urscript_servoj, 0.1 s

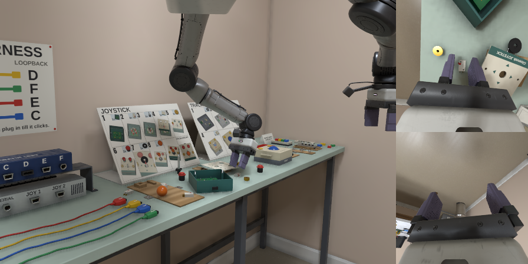R joints 59 -6 -88 50 62 -75 60, 537 87 247, 0 0 -100, 0 100 0, 94. L joints -19 28 -1 78 49 -82 35, 171 391 50, -32 -34 -88, -73 69 0, 30. Torso joints 735. Base. Camera -45 -825 362, 5 99 -15, 100 -5 1
servoj([1.0233, -0.0999, -1.5369, 0.8812, 1.0833, -1.3008, 1.0407]) # right
rq_move(0) # right
servoj([-0.3319, 0.4869, -0.0169, 1.3601, 0.8466, -1.4345, 0.6136]) # left
rq_move(172) # left
set_torso([0.735])
set_base([0.000, 0.000, 0.0000])

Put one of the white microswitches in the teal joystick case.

servoj([-0.3333, 0.4839, -0.0138, 1.3534, 0.8462, -1.4245, 0.6125]) # left
set_base([0.000, 0.000, 0.0005])
